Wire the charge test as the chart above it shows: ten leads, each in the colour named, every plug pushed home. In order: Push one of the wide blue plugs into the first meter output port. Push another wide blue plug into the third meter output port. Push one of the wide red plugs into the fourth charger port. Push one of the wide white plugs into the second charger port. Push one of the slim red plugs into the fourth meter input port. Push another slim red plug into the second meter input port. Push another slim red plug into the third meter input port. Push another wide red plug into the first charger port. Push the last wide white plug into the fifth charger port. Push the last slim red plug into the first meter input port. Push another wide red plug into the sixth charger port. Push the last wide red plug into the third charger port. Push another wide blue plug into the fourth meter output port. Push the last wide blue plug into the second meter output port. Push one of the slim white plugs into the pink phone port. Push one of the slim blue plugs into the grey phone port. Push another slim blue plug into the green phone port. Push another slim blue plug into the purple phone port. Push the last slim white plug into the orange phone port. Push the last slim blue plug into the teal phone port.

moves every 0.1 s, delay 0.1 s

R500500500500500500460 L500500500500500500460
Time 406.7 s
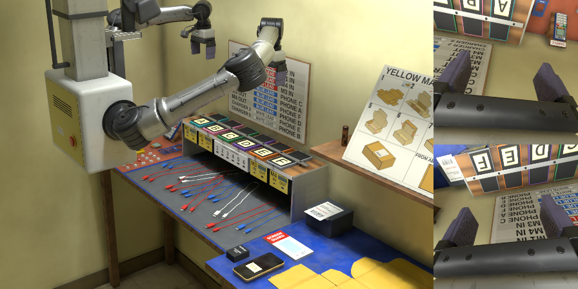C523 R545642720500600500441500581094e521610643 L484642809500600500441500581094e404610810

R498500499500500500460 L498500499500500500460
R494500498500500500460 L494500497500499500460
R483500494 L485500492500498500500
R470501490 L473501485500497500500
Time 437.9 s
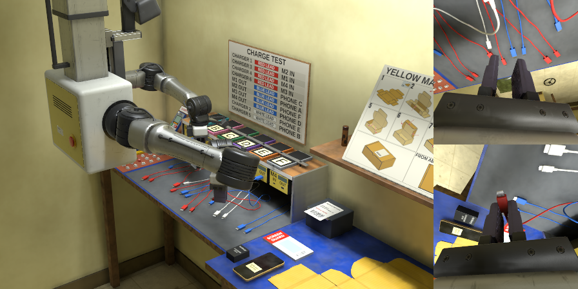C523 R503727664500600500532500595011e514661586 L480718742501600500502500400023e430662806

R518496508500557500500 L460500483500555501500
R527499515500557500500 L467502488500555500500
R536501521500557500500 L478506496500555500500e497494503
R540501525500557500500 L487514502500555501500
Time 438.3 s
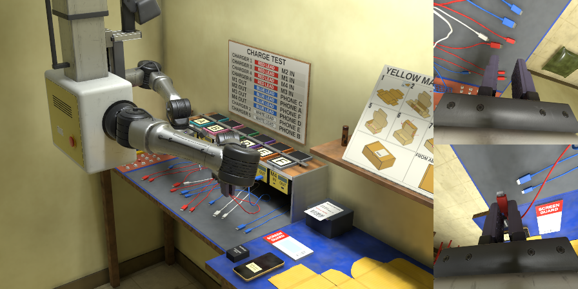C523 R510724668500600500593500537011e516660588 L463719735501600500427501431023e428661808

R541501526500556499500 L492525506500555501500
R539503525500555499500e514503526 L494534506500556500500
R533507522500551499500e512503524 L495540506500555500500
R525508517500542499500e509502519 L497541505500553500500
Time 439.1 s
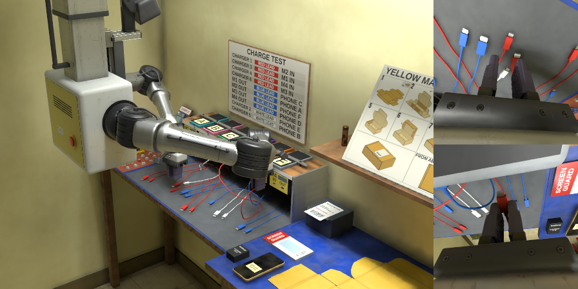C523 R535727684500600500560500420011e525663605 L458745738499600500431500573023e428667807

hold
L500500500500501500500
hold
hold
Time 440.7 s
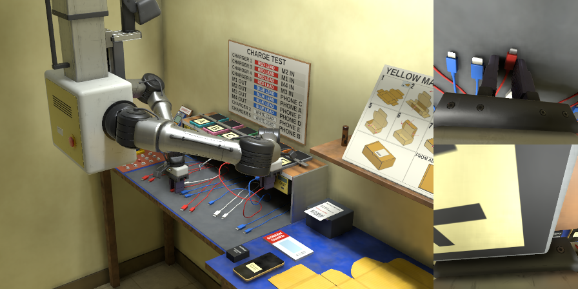C523 R543729690500600500559501420011e527664612 L459758738500600500438500578023e429675805

R508498506
R508498506
hold
R504498503
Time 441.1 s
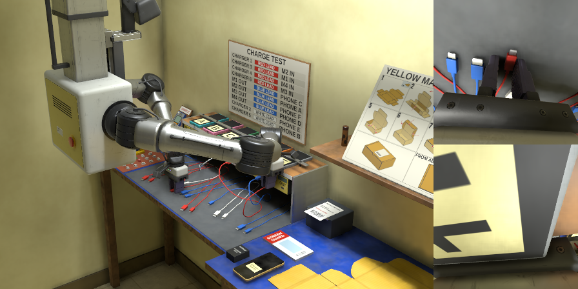C523 R544729691499600500559500420011e528664614 L459758738500600500438500578023e429675805

R502499502
R500500500
hold
hold
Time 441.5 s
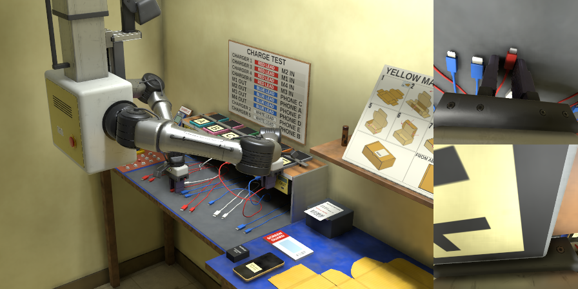C523 R544729691500600500559500420011e527665613 L460758739500600500438500578023e429675805

hold
R499500500500500500512 L500500500500500500477
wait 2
L500500500
R500500500
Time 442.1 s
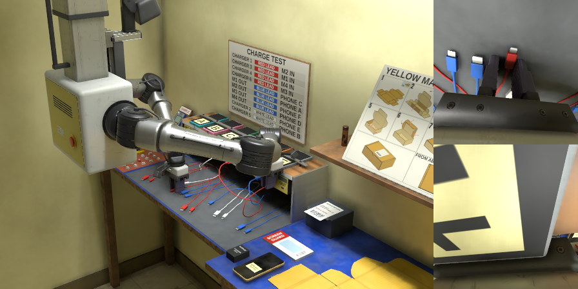C523 R544729691500600500559500419018e527665613 L460758739500600500438500578020e429675805

hold
hold
hold
R500497500 L500498500
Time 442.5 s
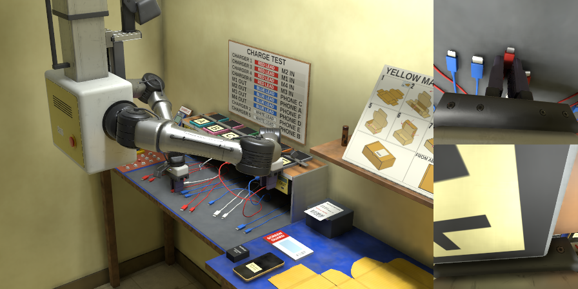C523 R544729691500600500559500419023e527665613 L460758739500600500438500578011e429675805

R500491500 L500495500
R499483499 L500486501500498500500
R496475497500499500500 L499474501500494500500
R486477493500492500500 L498464503500484500500
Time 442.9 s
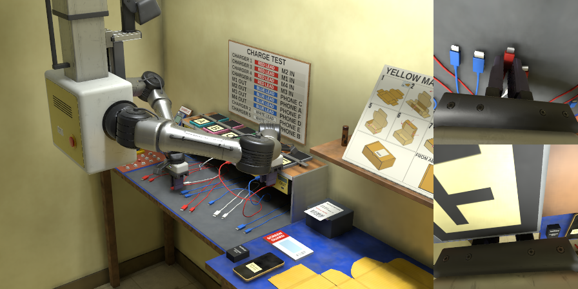C523 R544724690500600500559500420023e527663612 L460753739500600500436500577011e429673805

R473487488500482500500e495490485 L496459506500470501500
R461496487500469500500 L494457508500460501500e486479515
R452499489500456500500 L492457511500453500500e483480515
R447500493499448500500 L491462513500450500500e480484516
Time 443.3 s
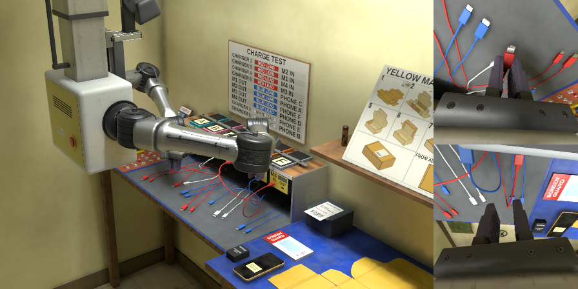C523 R531718686501600501584500446023e525659606 L458735741500600500407500537011e424665811

R443501495499445501500 L490471514500449501500e480492514
R443501497500444501500 L490482514500449501500e481497512
R443501497500444501500 L491493514500449500500e481502511
R450500502500444500500 L494498516500449500500e481504510
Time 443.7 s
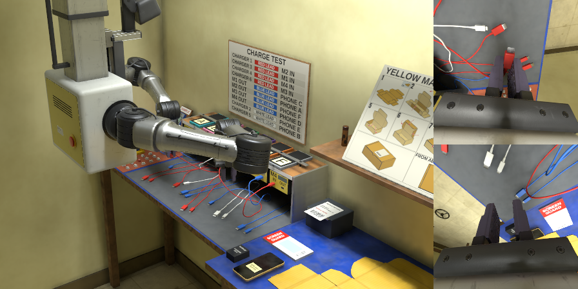C523 R506719683500600501597500526023e524659604 L453724747500600500408500462011e416660817

R461500510500444500500 L498499519500449500500
R471502517499444501500 L506500525500449500500
R475506521499445501500 L515501531500449500500
R476514522500445500500 L521501534500450500500e486501506
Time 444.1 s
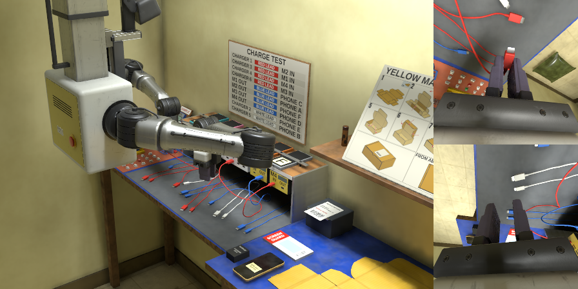C523 R490719688500600500544500590023e528660615 L454724757500600500461500408011e407662821

R477526521500444500500 L525502535500449500500
R479535520500444501500e504515542 L526504531500451500500
R483541518500445501500 L522508524500455500500
R489541514500447500500 L517508516501465500500
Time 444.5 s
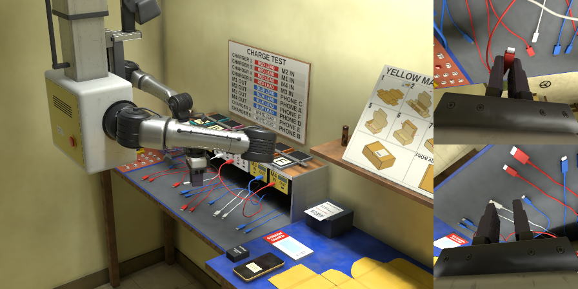C523 R480731697500600500461500592023e531666634 L464725771500600499535499406011e402664823

R494536509500451500500 L510506508501480500500
R497526504500461500500 L505503502500491499500
R499515501501477500500 L502501500500497499500
R500507500501489500500 L500500500500499500500
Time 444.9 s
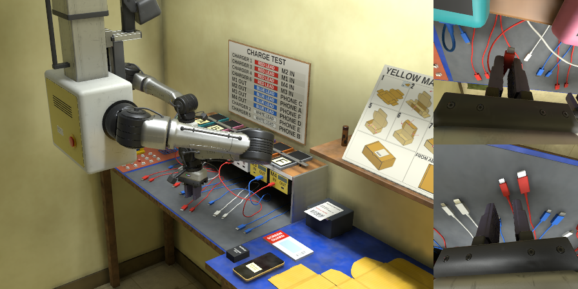C523 R477746700500600499413501550023e530672645 L468727775500600500559500420011e403667822

hold
hold
hold
R499502498500500500500 L504501502
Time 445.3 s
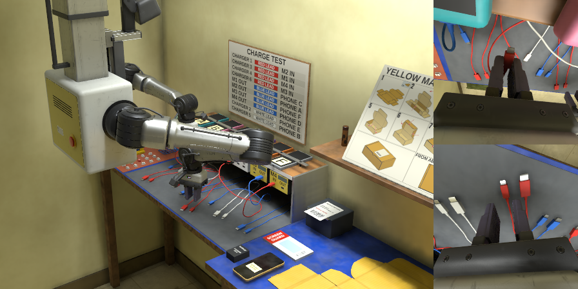C523 R478747700500600500411500545023e530672645 L468727775500600500560500420011e403667822

R497505496500499500500 L507502505
R496511493500498500500e499504500 L510503507
R495517492500497501500 L512503509
R497520494 L512502509
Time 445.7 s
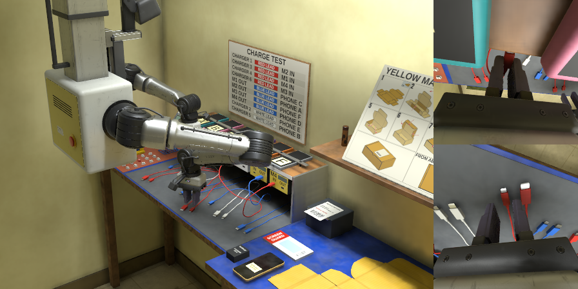C523 R476750698500600500410500543023e530673645 L471728777500600500560500420011e404667821

R499519498 L510501507
R500513500 L508500505
R501506500 L506500504
R501502502 L506500504
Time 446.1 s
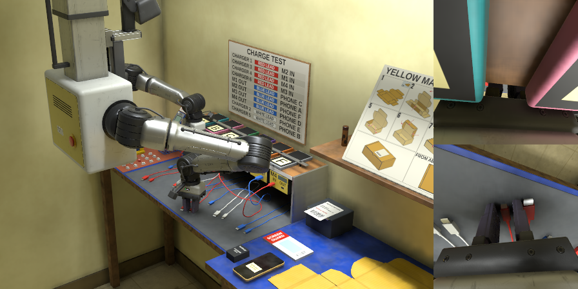C523 R476757697500600500409500542023e529678645 L476729780500600500560500420011e406667821

R502501505 L505500504
R504500509 L506499505
R506499511 L508498506
R506499511 L509498507
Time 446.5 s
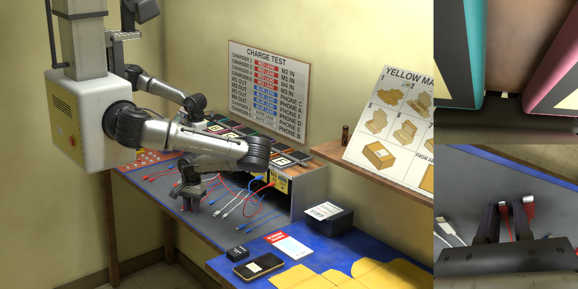C523 R476758700499600500409499542023e529678646 L477729781499600499560500420011e407667820

R506499508 L509498506
R504500505
R503501502500500499500 L505498504
L503499502
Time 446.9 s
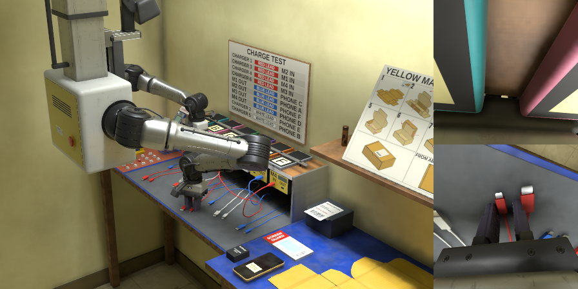C523 R477758702499600500409500542023e529677648 L477729781499600499560500420011e408667820

L501499501
L500499500
hold
hold
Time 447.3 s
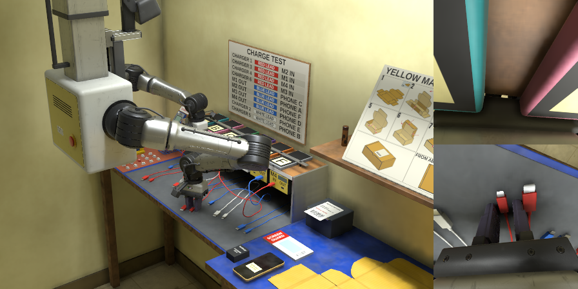C523 R478758702500600500409500542023e529678648 L477729781500600500560500420011e407667820

R500500500500500500477 L500499500500500500516
hold
hold
hold
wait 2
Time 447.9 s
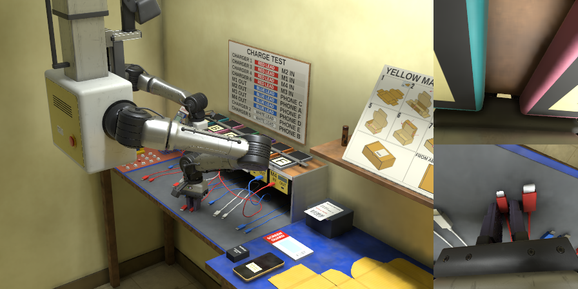C523 R478758702500600500409500542011e529678648 L478729781500600500560500420024e407667820

hold
hold
L500497500
L500492500
L499484499
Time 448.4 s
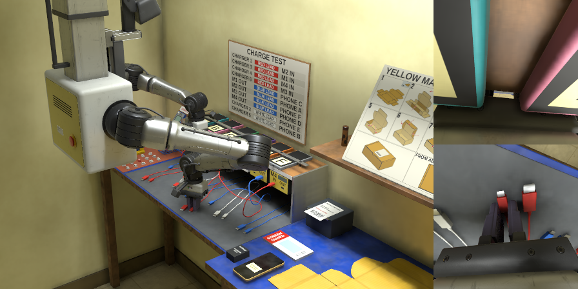C523 R478758702500600500409500542011e529678648 L477728781500600500560500420027e407667820

L496475497500501500500e498483503
R500499500 L489476491500508500500
R500496500 L480486482500518500500
R500488500500502500500 L474496474500531500500
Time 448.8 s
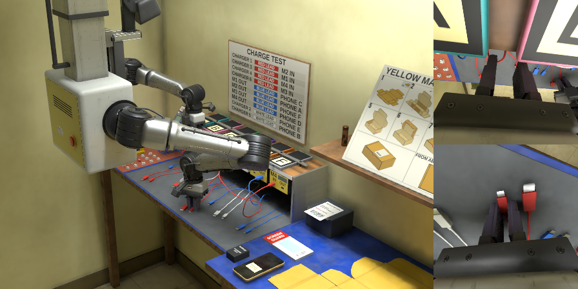C523 R478757702500600500409500542011e529677648 L473718777500600500548500412027e405661822

R501477499500506500500 L471500469500544500500
R502468498500517500500 L471500466500552500500
R503464496500531500500 L472500464500554500500e505497498
R505463493499542500500 L478503467500555500500e511497495
